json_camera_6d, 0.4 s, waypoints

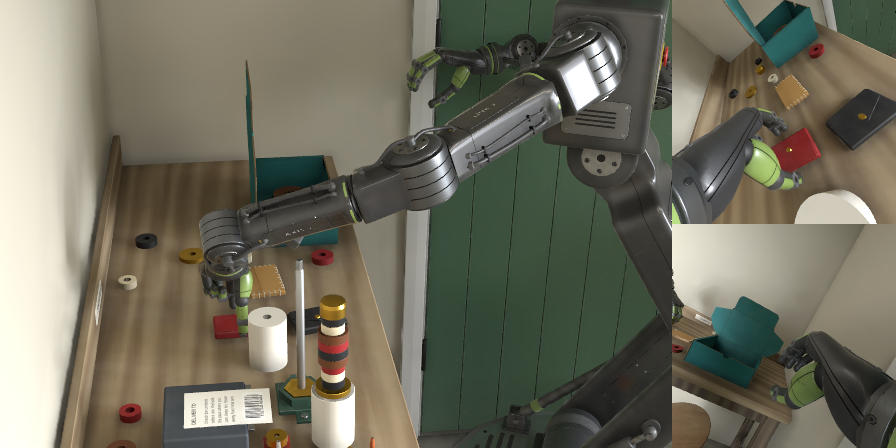R 179 -262 2166, -65 75 6, -71 -59 -38, 36, tips 15 21 124, 21 73 125, 4 72 125, -12 73 122, -27 75 109. L -152 144 1723, 5 89 45, 17 44 -88, 70, tips 15 -4 124, 24 -89 125, 7 -89 125, -10 -40 66, -22 -39 59. Base. Camera 933, 0 -89 -45
{"right": {"position": [0.179, -0.262, 2.166], "rotation": [0.253, 0.294, -0.922, -0.712, -0.588, -0.383], "gripper": 0.036, "thumb": [0.015, 0.021, 0.124], "index": [0.021, 0.073, 0.125], "middle": [0.004, 0.072, 0.125], "ring": [-0.012, 0.073, 0.122], "little": [-0.027, 0.075, 0.109]}, "left": {"position": [-0.152, 0.144, 1.723], "rotation": [0.983, -0.126, 0.130, 0.173, 0.437, -0.883], "gripper": 0.070, "thumb": [0.015, -0.004, 0.124], "index": [0.024, -0.089, 0.125], "middle": [0.007, -0.089, 0.125], "ring": [-0.010, -0.040, 0.066], "little": [-0.022, -0.039, 0.059]}, "base": [0.000, 0.000, 0.000]}

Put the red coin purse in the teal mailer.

{"right": {"position": [0.179, -0.262, 2.166], "rotation": [0.253, 0.294, -0.922, -0.712, -0.589, -0.383], "gripper": 0.036, "thumb": [0.015, 0.022, 0.124], "index": [0.021, 0.072, 0.125], "middle": [0.004, 0.072, 0.125], "ring": [-0.012, 0.073, 0.122], "little": [-0.027, 0.075, 0.109]}, "left": {"position": [-0.153, 0.152, 1.728], "rotation": [0.982, -0.131, 0.137, 0.181, 0.436, -0.881], "gripper": 0.070, "thumb": [0.015, -0.004, 0.124], "index": [0.024, -0.090, 0.125], "middle": [0.007, -0.089, 0.125], "ring": [-0.010, -0.040, 0.066], "little": [-0.021, -0.039, 0.059]}, "base": [0.000, 0.000, 0.000]}
